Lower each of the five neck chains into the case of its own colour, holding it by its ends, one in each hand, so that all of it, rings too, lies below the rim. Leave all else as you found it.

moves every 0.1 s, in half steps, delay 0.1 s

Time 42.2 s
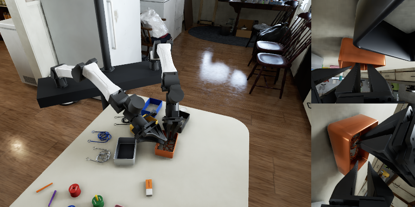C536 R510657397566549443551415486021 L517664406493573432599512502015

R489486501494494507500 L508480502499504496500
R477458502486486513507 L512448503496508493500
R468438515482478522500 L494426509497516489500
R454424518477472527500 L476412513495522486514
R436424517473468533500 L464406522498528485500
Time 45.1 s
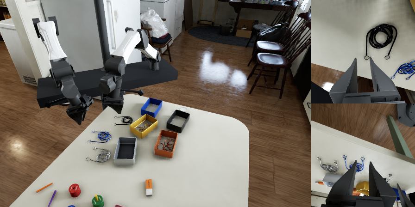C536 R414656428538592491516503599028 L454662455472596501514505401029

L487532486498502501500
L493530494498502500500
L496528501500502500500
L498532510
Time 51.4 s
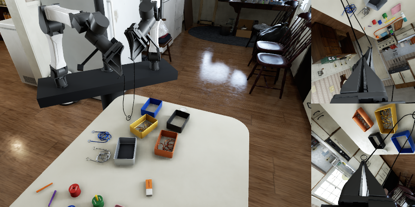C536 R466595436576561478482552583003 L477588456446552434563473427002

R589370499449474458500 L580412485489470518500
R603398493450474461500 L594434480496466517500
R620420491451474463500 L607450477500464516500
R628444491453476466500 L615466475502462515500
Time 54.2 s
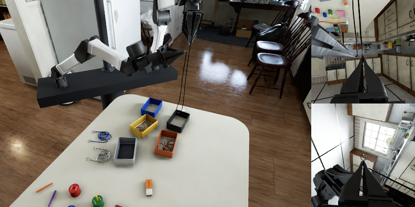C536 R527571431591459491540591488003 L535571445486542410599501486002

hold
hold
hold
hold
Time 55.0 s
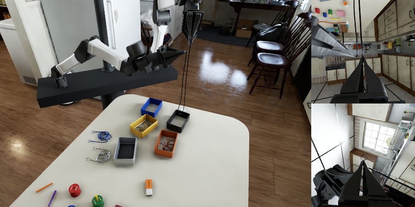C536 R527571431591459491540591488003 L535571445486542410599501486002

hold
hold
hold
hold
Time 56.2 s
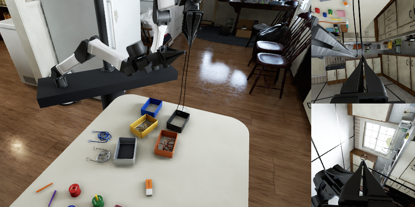C536 R527571431591459491540591488003 L535571445486542410599501486002

hold
hold
hold
hold
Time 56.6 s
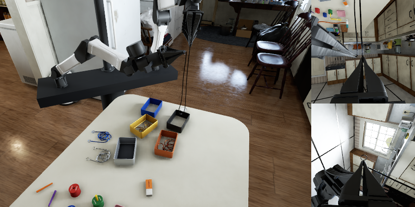C536 R527571431591459491540591488003 L535571445486542410599501486002

hold
hold
hold
hold
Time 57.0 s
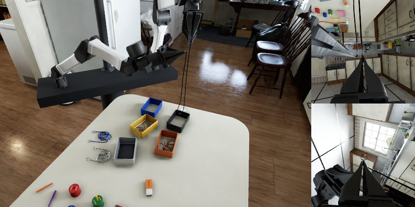C536 R527571431591459491540591488003 L535571445486542410599501486002

hold
R504504509499498504500 L497522497507502506500
R505512512503496511500 L488544497514502510500
R510532511507496520500 L488564499519502513500
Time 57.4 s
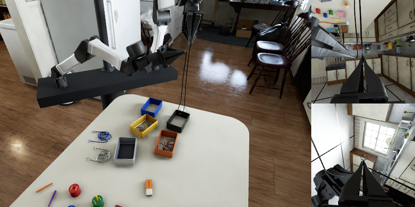C536 R527571431591460492539591488003 L534572445485543411599503485002

R510546511512496528500 L487576501523502514500
R507550512512496528500 L485590502527502517500
R505552514513496530500 L484602500533502518500
R503556513513496530500 L483610502534500519500
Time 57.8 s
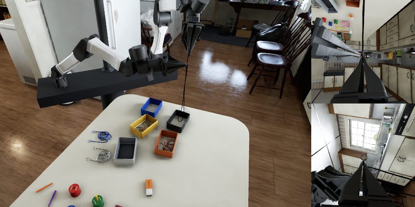C536 R530587431598482490518598499003 L533586445481554418598513486002

R502564515513496530500 L485612502534500519500
R501580515515496532500 L489612503533498516500
R501592515516498535500 L491612502531498516500
R499598512516498535500 L494616500532498514500
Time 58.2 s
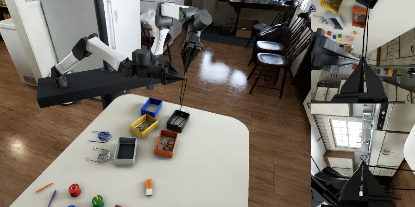C536 R530602432599501490500600508003 L532602445477565428597523490002

R500598508515500532500 L496618501532496514500
R500602506513500532500 L498616500528496513500
R501612504513502532500 L496616499526496511500
R501620504513502532500 L498614493524498510500
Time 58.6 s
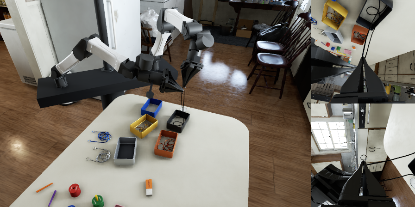C536 R530617432597521491481597517003 L532621445473574439595532496002

R500620506511502532500 L502610492523496508500
R500616508509500531500 L502610492521496507500
R500604508508500527500 L500602490517496506500
R500586506505500522500 L500588490513498505500
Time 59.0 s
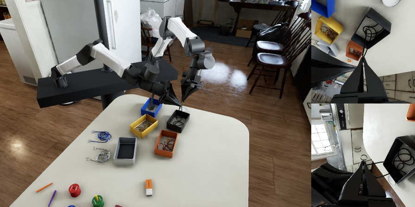C536 R529638433591540492463590524003 L533639444470580448593537502002

R501574504504500517500 L500578492512498503500
R501566504502500515500 L500570492510498502500
R499564504502500515500 L502564490508498502500
R499560504501500515500 L502556492508498502500
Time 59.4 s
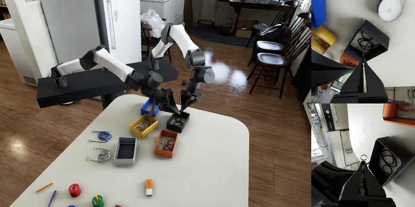C536 R529649433587549493454585527003 L533652444468583454592539506002

R499556504501500513500 L500550492506498501500
R500550506500500510500 L500542492504498501500
R500542506500500508500 L500534492502498500500
R501534504500500508500 L500530492504498501500
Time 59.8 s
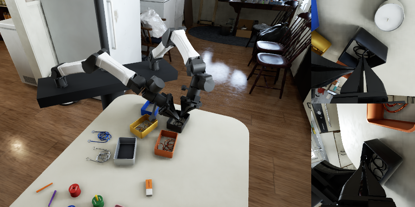C536 R528657433584555493449581528003 L533660443467584457591540508002

R501528502 L500526494
R503524505499498506500 L501522496
L499518498502498499500
R501520504 L499516496
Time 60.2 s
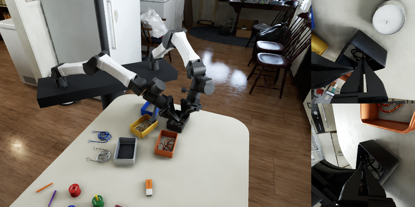C536 R528659433582557493447580528003 L534662443467584457591541509002

R501520504
L498516500
hold
hold
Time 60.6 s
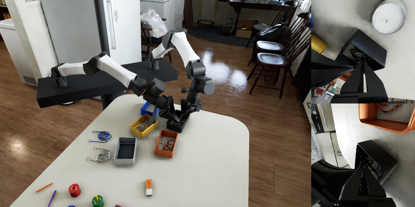C536 R528660433582557493447580528003 L534662442467584457591540509002

R501514504499500504512 L498516500504498501512
hold
hold
hold
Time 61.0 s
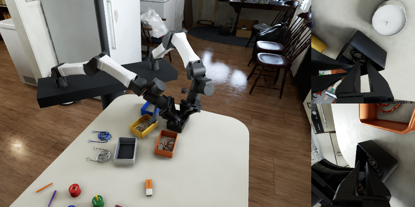C536 R528660433582557493447580528015 L534663443467584457591540510014

hold
hold
hold
hold
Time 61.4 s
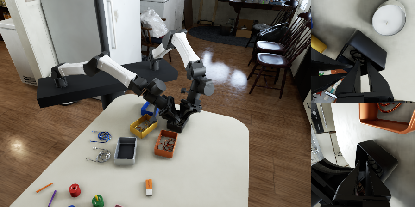C536 R529660433582557493447580528015 L534663443467584457591540510014

hold
R493488504503500503500 L500484500499498498500
R485462502510502502500 L500460502497496497500
R473438508514504503500 L495442503496496493500
R464420505516508504508 L488430505494496490500
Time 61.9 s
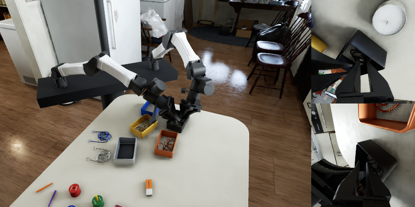C536 R527659433581558494446579530015 L534662443468584457591540511014

R448414495519514507500 L474426506496498491500
R430420485522518510500 L456428510498500493508
R406442479525524516500 L435442515501504494500
R390468479527528523500 L417460527508508494500
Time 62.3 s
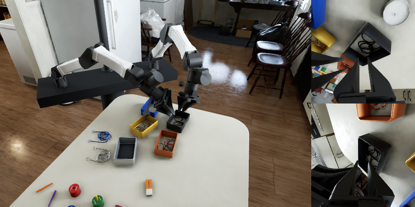C536 R519649434577564496444571543023 L530651444472585455593536511022

R374488483530532528500 L403476534512510495500
R365498489532536531500 L398484538512512495500
R358498492532538531500 L397490540510514492500
R358494492530538530500 L398492538509516490500
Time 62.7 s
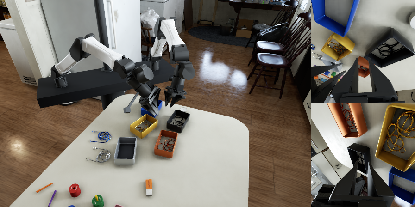C536 R498647430564577495444551565023 L514647448472588461594533506022

R354492489528540528500 L394494538507518487500
R356494491526542527500 L392498537505518487500
R360498492522542526500 L396502538503520486500
R366502493520542528500 L398504537501522488500
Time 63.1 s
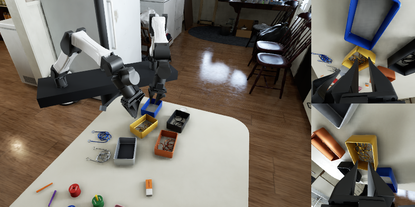C536 R472649429547588497455527585023 L494648455474592469596526497022

R372506493520542528500 L403504536497522487500
R380512495518540525500 L405506532495522486500
R394518496515534522500 L417508529495520486500
R405522499513530522500 L426512525493518488500
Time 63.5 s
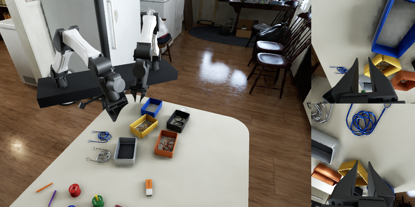C536 R449652427531595499475509596023 L476651461478594474597518482022

R421530503513528522500 L436514523493516488500
R431538505512524519500 L445518521495514488500
R443540504510520517500 L454516518495512488500
R453540505511518515500 L464518514496508491500
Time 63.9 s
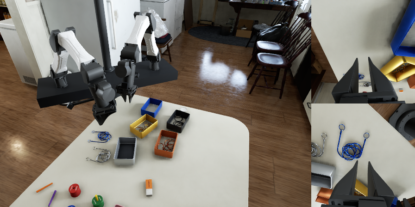C536 R435657427519598502491500600023 L464654466482595474595510471022

R464534503507514512500 L476522513498506491500
R472532505506510510500 L483522510500504494500
R481526503504506507500
L494518507501502496500
